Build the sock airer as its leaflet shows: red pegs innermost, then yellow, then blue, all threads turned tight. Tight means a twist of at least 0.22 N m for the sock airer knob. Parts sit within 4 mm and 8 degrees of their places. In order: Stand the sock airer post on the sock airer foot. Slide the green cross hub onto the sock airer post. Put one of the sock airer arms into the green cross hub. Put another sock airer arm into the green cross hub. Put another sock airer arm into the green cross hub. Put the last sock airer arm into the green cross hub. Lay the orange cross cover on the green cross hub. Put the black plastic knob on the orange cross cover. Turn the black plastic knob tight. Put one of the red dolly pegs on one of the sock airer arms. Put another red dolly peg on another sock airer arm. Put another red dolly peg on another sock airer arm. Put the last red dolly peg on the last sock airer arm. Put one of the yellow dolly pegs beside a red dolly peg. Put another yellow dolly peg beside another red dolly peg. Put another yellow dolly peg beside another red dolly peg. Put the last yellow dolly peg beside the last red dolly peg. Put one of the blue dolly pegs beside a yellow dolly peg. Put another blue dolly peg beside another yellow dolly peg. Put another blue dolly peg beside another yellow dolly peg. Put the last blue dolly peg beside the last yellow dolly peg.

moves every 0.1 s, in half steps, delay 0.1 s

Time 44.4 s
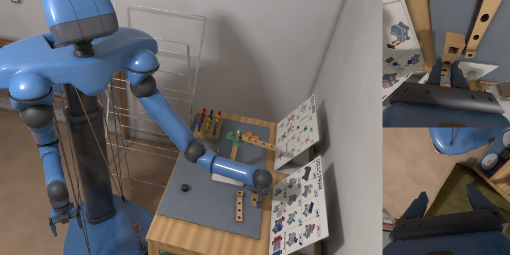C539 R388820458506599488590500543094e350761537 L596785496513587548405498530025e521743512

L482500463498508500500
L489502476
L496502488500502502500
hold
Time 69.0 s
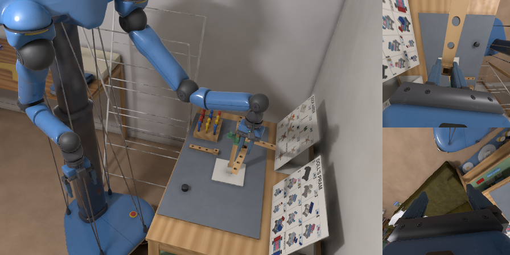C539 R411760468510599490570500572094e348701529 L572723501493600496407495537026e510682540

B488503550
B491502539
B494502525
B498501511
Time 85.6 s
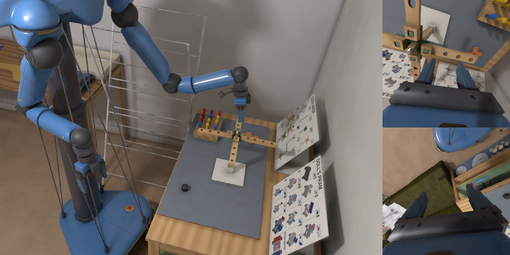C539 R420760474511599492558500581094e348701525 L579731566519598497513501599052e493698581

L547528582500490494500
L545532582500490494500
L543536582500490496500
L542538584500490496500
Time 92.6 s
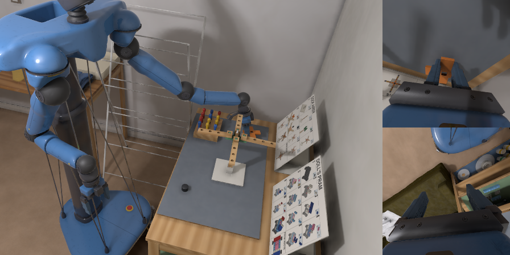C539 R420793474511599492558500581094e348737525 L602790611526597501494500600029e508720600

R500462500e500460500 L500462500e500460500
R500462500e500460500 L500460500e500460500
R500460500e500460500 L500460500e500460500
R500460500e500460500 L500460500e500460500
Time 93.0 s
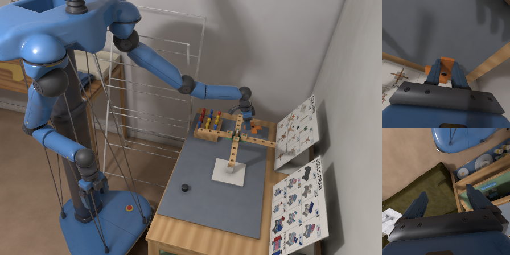C539 R420784474511599492558500581094e348728525 L602781611526597501494500600029e508712600

R500460500e500460500 L500460500e500460500
R498460500e500460500 L500460500e498462500
R500462500e500460500 L500462500e500462500
R500462500e500460500 L500460500e498462500
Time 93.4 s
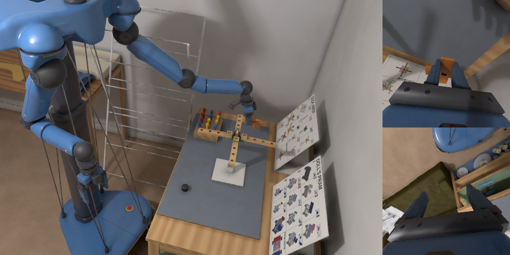C539 R420775474511599492558500581094e348719525 L602772611526597501494500600029e508703600

R500462500e500460500 L500460500e500462500
R498462500e500460500 L500462500e500462500
R498462500e500462500 L500462500e498462500
R500462500e500462500 L500462500e498462500
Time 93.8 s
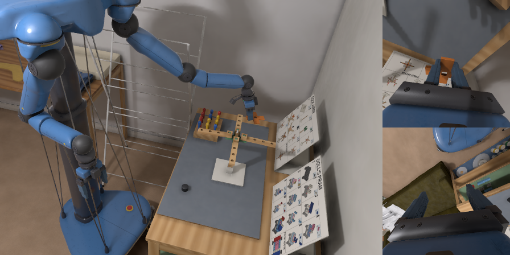C539 R420767474511599492558500581094e348711525 L602764611526597501494500600029e508694600

R500466500e500462500 L498466500e500462500
R500474500e500460500 L500472500e502458500
R500484500e500472500 L500482500e502470500
hold
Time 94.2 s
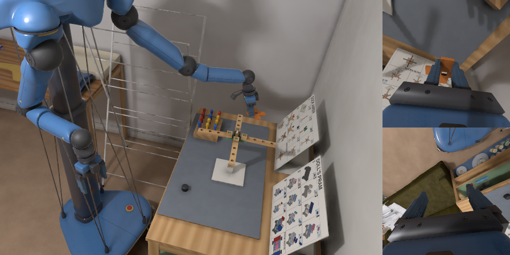C539 R420760474511599492558500581094e348702525 L602757611526597501494500600029e509685600

hold
hold
hold
hold
L493484484500502500500
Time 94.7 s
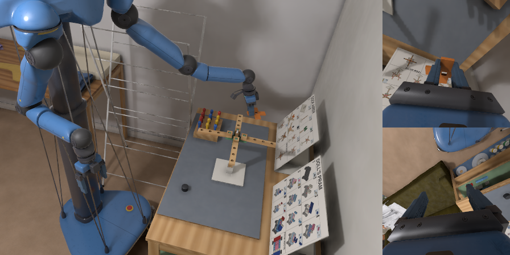C539 R420760474511599492558500581094e348701525 L602757611526597501494500600029e509684600

L487470465500504500500
L478456447500506500500
L473444435500508500500
L469438427500508500500
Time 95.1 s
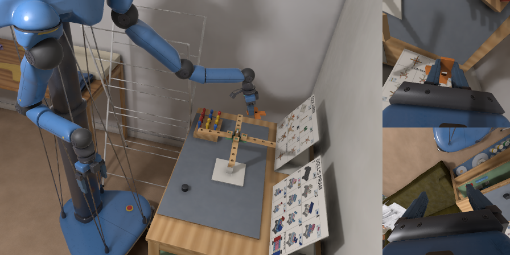C539 R420760474511599492558500581094e348701525 L599751605526597501497500600029e504690597

L467440425500508500500
L465442423500508500500
R500498500 L463446423498510500500
L459450422498510502500
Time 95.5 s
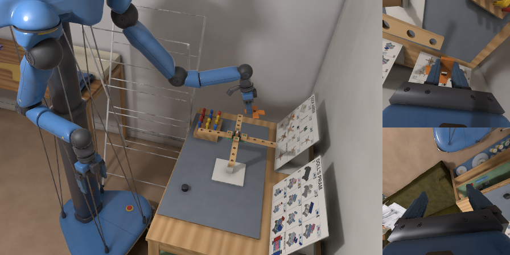C539 R420760474511599492558500581094e348701525 L592738588527596500503500600029e497696590

L455454420500508502500
L453458418500510500500
L453460418500510500500
L451462418500510502500
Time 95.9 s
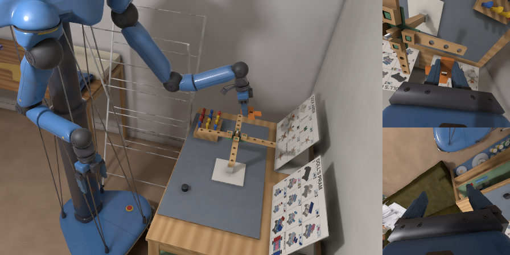C539 R420760474511599492558500581094e348701525 L582728571526596497510500599029e492699583

L451468420500510502500
L449480420498508500500
L451492424498508500500
L461510440500508500500
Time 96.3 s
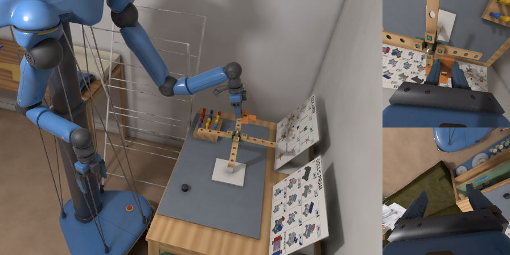C539 R420760474511599492558500581094e348701525 L571721553526596495517500599029e488701577

L474526457500506500500
L485532477
L494530492
L498524500
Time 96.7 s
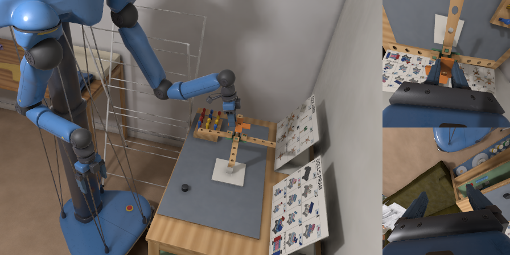C539 R420760474511599492558500581094e348701525 L565726543526596494521500598029e483704574

L500516500
L500508500
L500504500
hold
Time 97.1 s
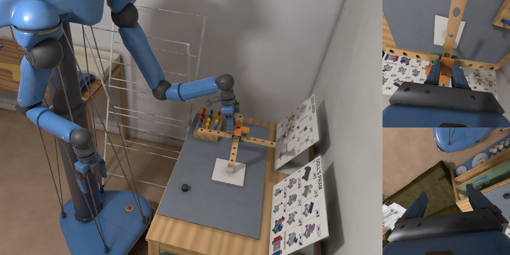C539 R420760474511599492558500581094e348701525 L564730543526596494521500598029e481705574

hold
hold
L500502502
L500508502500500502500
L498510500500500504500
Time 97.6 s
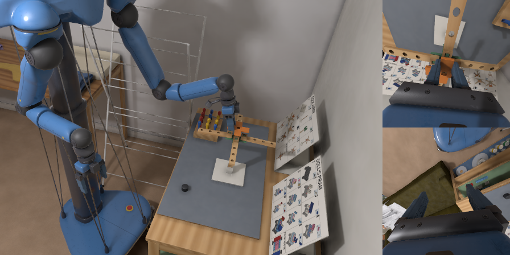C539 R420760474511599492558500581094e348701525 L565730543526596494521500598029e481705574

L498510500
L500510500
L500510500
L500510500
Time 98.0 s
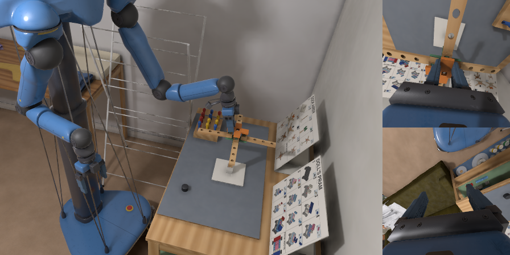C539 R420760474511599492558500581094e348701525 L564733543524597494521500598029e481705574

L500510500500504500500
L500508502500506500500
L500508502500506500500
L500508502500508500500
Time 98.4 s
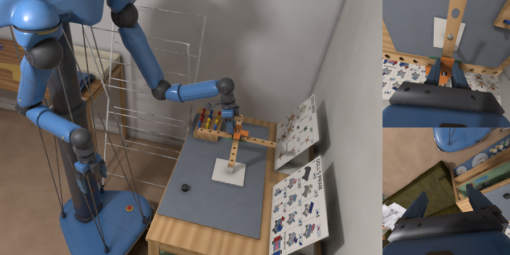C539 R420760474511599492558500581094e348701525 L565735543524597494524500597029e481705575

L498508502
L498506500500502500513
L500502500
hold
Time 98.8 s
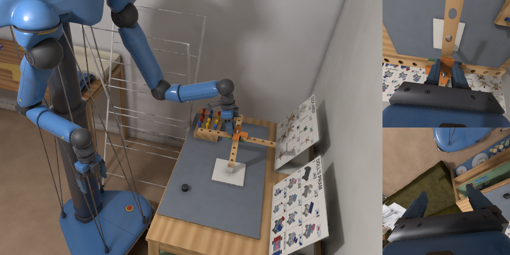C539 R420760474511599492558500581094e348701525 L564737544524597493527500596029e480706575

hold
hold
hold
hold
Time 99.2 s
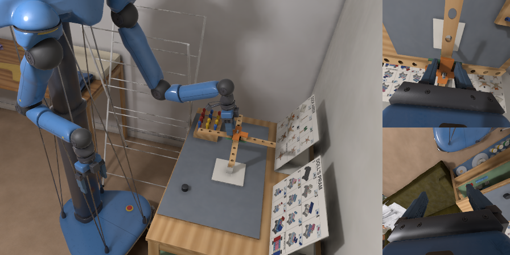C539 R420760474511599492558500581094e348701525 L564737544524597493527500596042e480706575

hold
L500476500
L496456496
L475458481500490502500
L452478464498476506500
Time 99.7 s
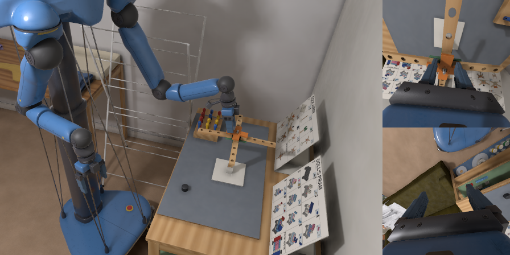C539 R420760474511599492558500581094e348701525 L565733544524597493527500596042e481705575

L438514455498470508500
L432546451498468510514
L432564453498468510500
L436570457498470510500
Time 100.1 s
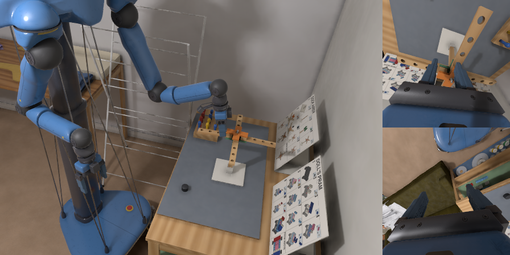C539 R420760474511599492558500581094e348701525 L552734534519598496507502600042e476707572

L438574459498470510500
L440576458498470510500
L438576461498470508500
L440576462498470508500
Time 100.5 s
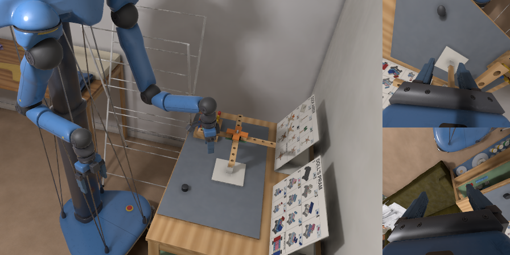C539 R420760474511599492558500581094e348701525 L538750525512599500483503599056e468710571

L440578462498472510500
L444580462496474508500
L447582466496474508500
L451584472498476508500
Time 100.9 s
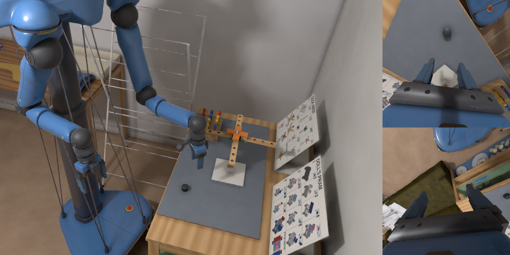C539 R420760474511599492558500581094e348701525 L527765517507600501464502593056e463711570

L461582476498480506500
L471574481498486504500
L481560487500492504500
L490544492500496502500
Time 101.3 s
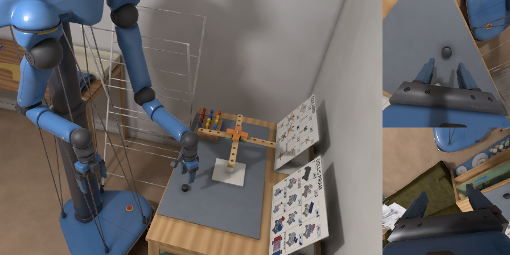C539 R420760474511599492558500581094e348701525 L516786511501600501448500586056e462711568

L496530496
L498520500
L500508502
hold
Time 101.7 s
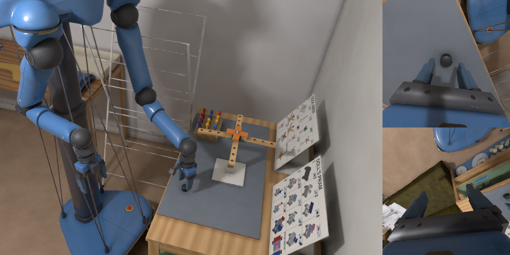C539 R420760474511599492558500581094e348701525 L515794510500600501447499585056e463710565

hold
L500500500
L500504500
L502518500500498500500
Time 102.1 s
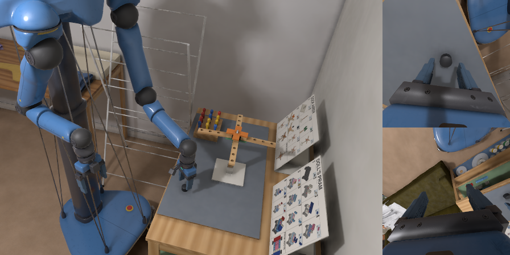C539 R420760474511599492558500581094e348701525 L515794510500600501447500585056e463710565

L502532500
L500530500498500500500
L500522500498500500500
L500516500
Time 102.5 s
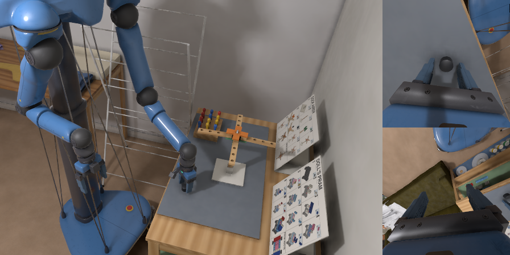C539 R420760474511599492558500581094e348701525 L515800510500600500446500584056e465709564

L500510500
hold
hold
L500500498500500500460
L500500500500500500460
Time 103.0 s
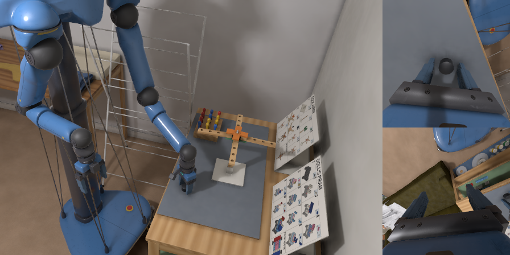C539 R420760474511599492558500581094e348701525 L515802510500600500446500584056e466708563

L500500500500500500460
hold
hold
L500500500500500500460
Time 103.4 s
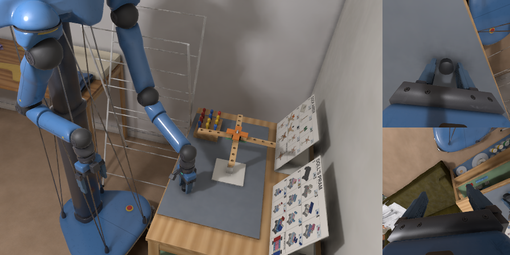C539 R420760474511599492558500581094e348701525 L515802510500600500446500584048e466708563

hold
hold
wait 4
L500476500
L504448500500498500500
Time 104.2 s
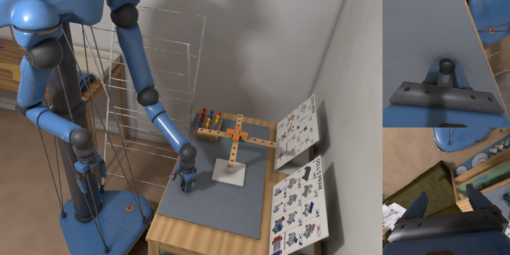C539 R420760474511599492558500581094e348701525 L515802510500600500446500584033e466708563

L514424505498494500500
L525410513498490498500
L535402517498486498500
L545404518498482498500
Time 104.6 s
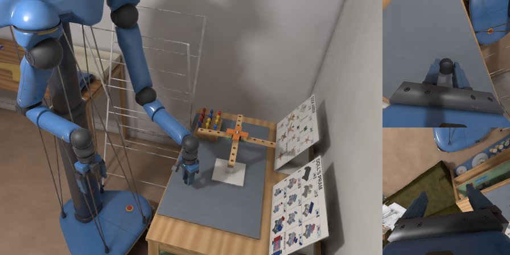C539 R420760474511599492558500581094e348701525 L518787511501600498443502582033e463711568

L553406520498478498500
L555408522496478496500
L557410524496478496500
L559414526496476496500
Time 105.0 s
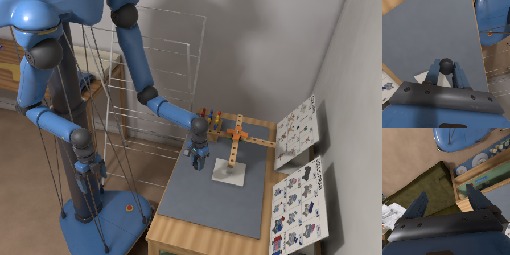C539 R420760474511599492558500581094e348701525 L529766515504600496431505572033e465710569

L561416527498476496500
L563416527498476496500
L567418529496476496500
L569422531496474498500
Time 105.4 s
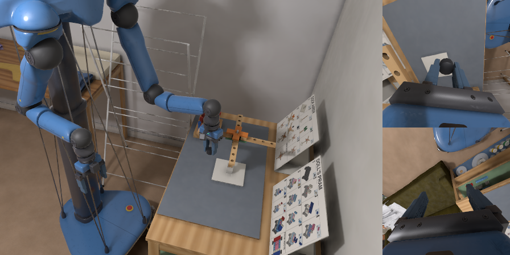C539 R420760474511599492558500581094e348701525 L542747521507600494419509558033e473707568

L572428535498474498500
L574434541500472500500
L574446547502472504500
L572458551504472506500
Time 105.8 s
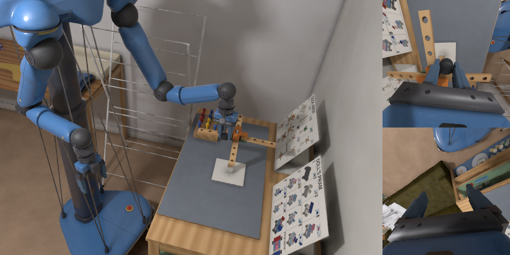C539 R420760474511599492558500581094e348701525 L558731529509599494409511541033e486700567

L556476548504476510500
L538492540504482512500
L519510527504490510500
L509520516504494506500
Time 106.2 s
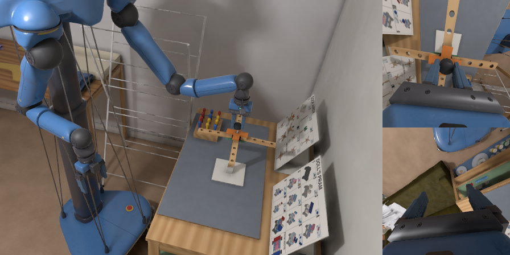C539 R420760474511599492558500581094e348701525 L570725539503600498403503524033e498692568

L502520506
L500514502
L498510500
L500504500
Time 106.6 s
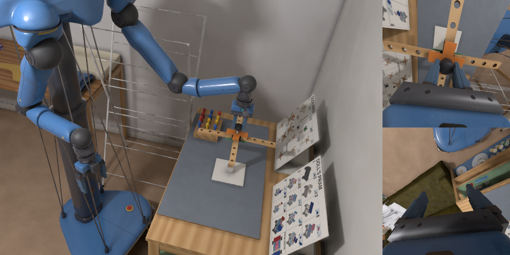C539 R420760474511599492558500581094e348701525 L572729541500600500402500521033e499691569

L500502500
hold
hold
hold
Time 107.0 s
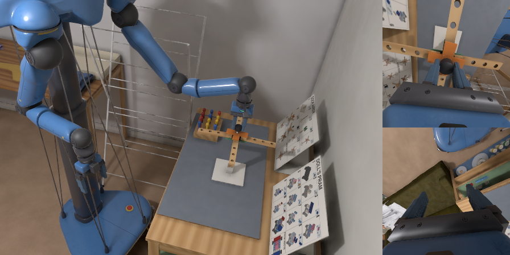C539 R420760474511599492558500581094e348701525 L572730541500600500402500521033e499691569

L500492500
L500486502
L500496502500502500500
L500510500
hold
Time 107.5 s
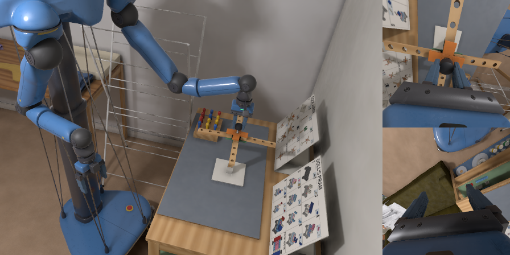C539 R420760474511599492558500581094e348701525 L572729542500600500402500522033e499691569

hold
hold
L498502500
L498506502
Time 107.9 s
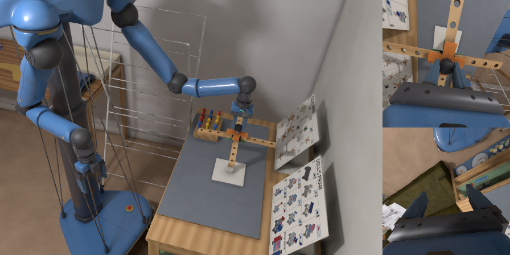C539 R420760474511599492558500581094e348701525 L572730542500600500402500522033e499691569

L500508502
L500510500
L500510500
L500510500
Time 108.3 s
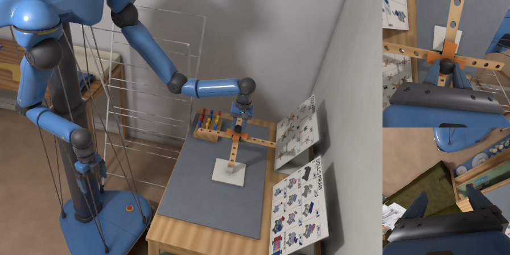C539 R420760474511599492558500581094e348701525 L571732542500600500402500522033e498691569

L500508500
L498506500
L498504500
hold
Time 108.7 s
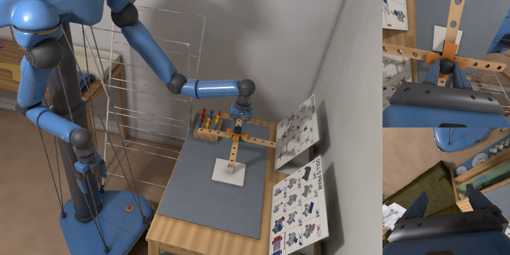C539 R420760474511599492558500581094e348701525 L571734542500600500402500522033e498692569

hold
L500502500500546502500
L500502500500592502500
L500502500500608502500
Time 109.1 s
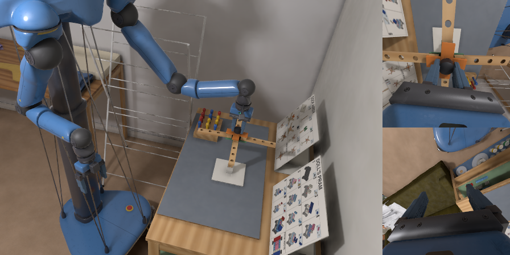C539 R420760474511599492558500581094e348701525 L571734542500600500410500544033e498692569

L500502502500610500500
L500502502500610500500
L500502500500612502500
L500502500502610502500
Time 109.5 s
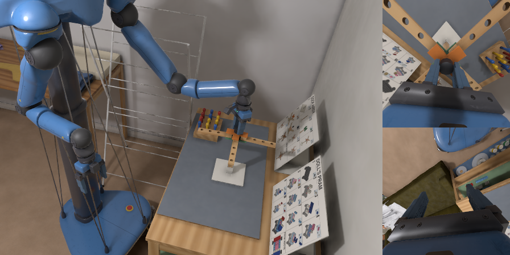C539 R420760474511599492558500581094e348701525 L572734542500600500472500596033e498692569

L500502500502610500500
L498502502502610500500
L498502502502610500500
L500502502502610500500
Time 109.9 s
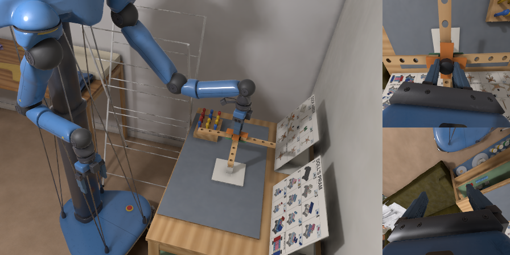C539 R420760474511599492558500581094e348701525 L571734542500600500552500585033e498692569

L500502502502610500500
L500502502502610500500
L500502502502610500500
L500502500502610500500
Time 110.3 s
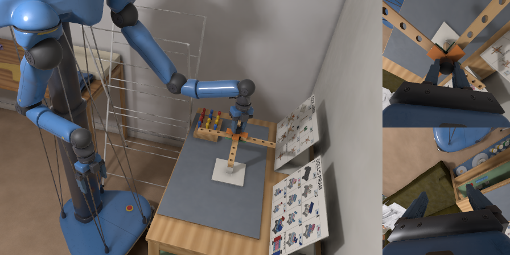C539 R420760474511599492558500581094e348701525 L571734542500600500596500529033e498692569

L500502500502610500500
L500502502500610500500
L500502502500610500500
L500502500500610500500
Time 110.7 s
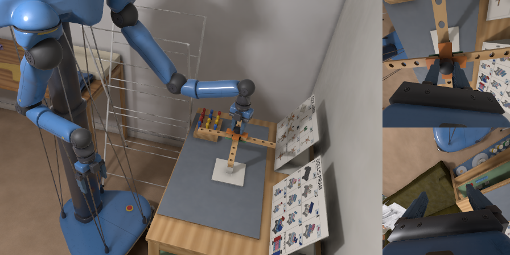C539 R420760474511599492558500581094e348701525 L571734542501600500580499440033e498692569

L500502500500610500500
L500502500500612500500
L500502500500604500510
L500502500500564500500
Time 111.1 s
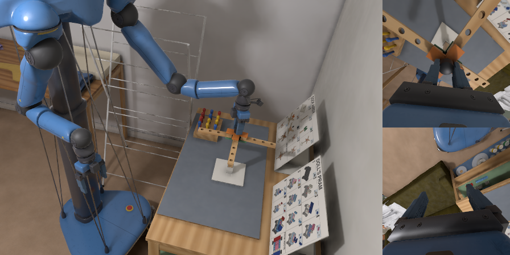C539 R420760474511599492558500581094e348701525 L571734542501600500509500400033e498692569

L500502500500522500500
hold
L502500500500492500500
L502500500500454500500
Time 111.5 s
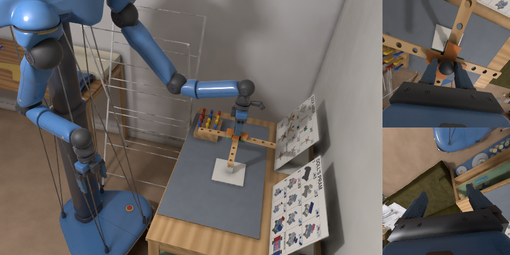C539 R420760474511599492558500581094e348701525 L571734542500600500491500400043e498692569

L500498500500412498500
L500498500500394498500
L500500500500392500500
L500500500500392500500
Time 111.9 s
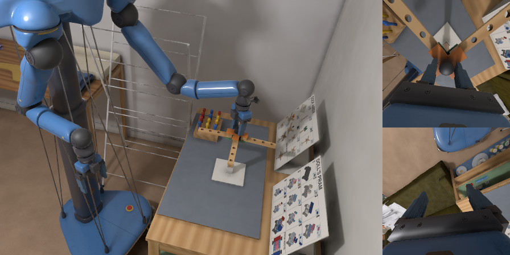C539 R420760474511599492558500581094e348701525 L572734542501600500552499415043e498692569

L500498500500392500500
L500498502500392500500
L500500502500392500500
L498500500498392500500
